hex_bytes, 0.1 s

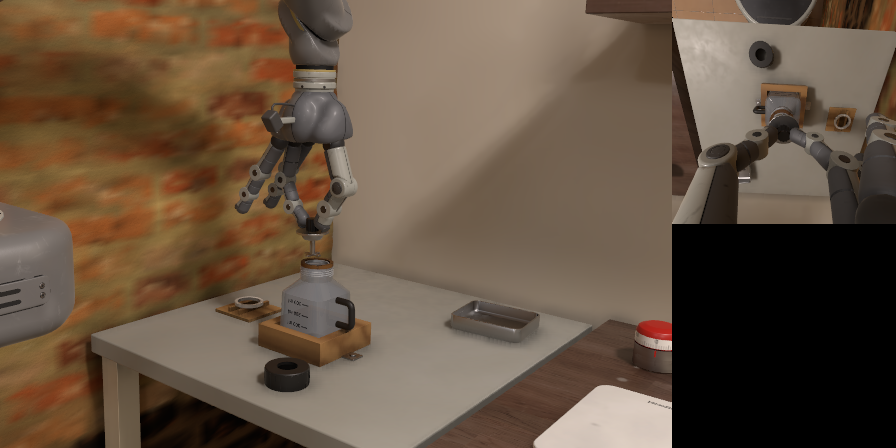R -28 218 1064, 1 100 0, -78 1 63, 13, tips 0 -20 175, 30 111 168, 0 17 178, -30 111 168. Base. Camera 420, 1 21 98, 100 -3 0

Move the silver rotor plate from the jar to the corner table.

90A8647F3800800800FF68008008008007F08038008008008007E680F800800800
